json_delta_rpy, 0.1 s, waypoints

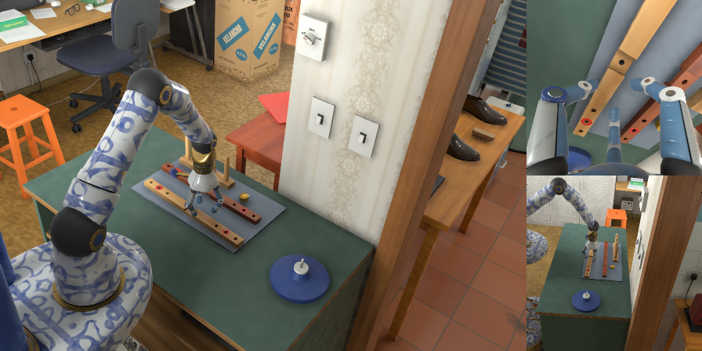R 524 76 54, -1 1 -100, 100 -4 -1, 53, tips 0 -35 147, 30 17 147, -30 17 147. Base. Camera -348 -728 1114, 65 44 -61, 61 -79 8

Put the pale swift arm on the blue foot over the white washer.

{"arm": {"position": {"x": -0.6, "y": 1.1, "z": -28.4}, "rotation": {"roll": -0.3, "pitch": -0.5, "yaw": -0.1}, "thumb": {"thumb_x": 0.0, "thumb_y": -0.1, "thumb_z": 0.0}, "index": {"index_x": 0.1, "index_y": 0.0, "index_z": -0.1}, "middle": {"middle_x": 0.0, "middle_y": 0.1, "middle_z": -0.1}}, "base": {"forward": 0.3, "left": -0.1, "turn_left": 0.0}}
